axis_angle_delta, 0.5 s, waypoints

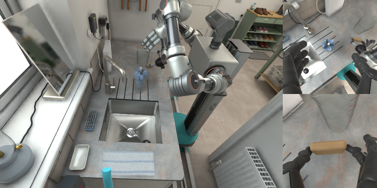R 434 -154 79, 59 -48 -65, -71 -70 -13, 74, tips 0 -50 145, 23 81 144, 0 42 146, -23 83 143. L 477 115 409, 41 -33 -85, -62 -79 0, 103, tips 0 62 145, 23 -59 147, 0 -59 147, -23 -59 147. Base. Camera 558 894 780, -4 -70 -71, -100 -2 7

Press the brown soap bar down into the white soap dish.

right position: 0.9 0.2 3.5; rotation: 0.59 -0.03 -0.80 18.0; gripper: 6.0; thumb: 0.0 1.6 -0.1; index: 0.0 -0.3 0.2; middle: 0.0 -2.2 -0.3; ring: 0.0 -0.5 0.2
left position: 0.0 0.0 0.0; gripper: 10.4; thumb: 0.0 0.0 0.0; index: 0.0 0.0 0.0; middle: 0.0 0.0 0.0; ring: 0.0 0.0 0.0
